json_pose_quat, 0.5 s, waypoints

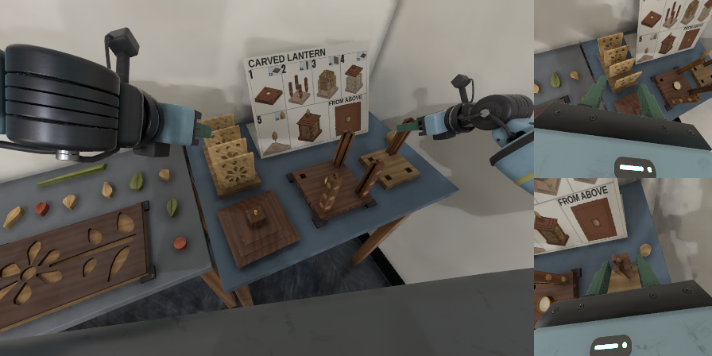R 630 -483 135, 69 19 -70, 26 -97 -1, 44. L 488 91 296, 68 -21 -70, -31 -95 -1, 55. Base. Head -7 52. Camera 166 -9 551, 61 -7 -79, -12 -99 0
{"right": {"position": [0.630, -0.483, 0.135], "rotation": [0.055, -0.913, -0.118, -0.386], "gripper": 0.044}, "left": {"position": [0.488, 0.091, 0.296], "rotation": [0.056, 0.911, -0.147, 0.381], "gripper": 0.055}, "base": [0.000, 0.000, 0.000], "head": [-0.122, 0.908]}

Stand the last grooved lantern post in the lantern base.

{"right": {"position": [0.643, -0.479, 0.122], "rotation": [0.053, -0.914, -0.119, -0.385]}}
